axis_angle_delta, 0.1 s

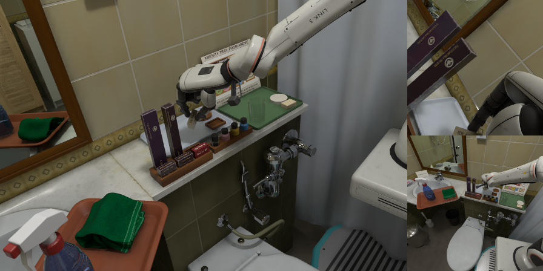R 612 340 107, 40 -7 -92, 85 41 34, 3, tips 22 48 176, 23 80 177, 9 64 89, -14 61 80, -31 59 72. Base. Camera -34 878 577, 63 -55 -55, -71 -69 -12

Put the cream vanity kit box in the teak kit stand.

position: -0.7 0.4 0.1; rotation: 0.71 0.48 -0.51 8.8; gripper: 0.0; thumb: 0.0 0.6 -0.1; index: 0.1 -0.5 -0.2; middle: 0.0 0.0 0.0; ring: 0.0 0.0 0.0; little: 0.1 0.0 0.1
base: 0.0 0.0 0.0
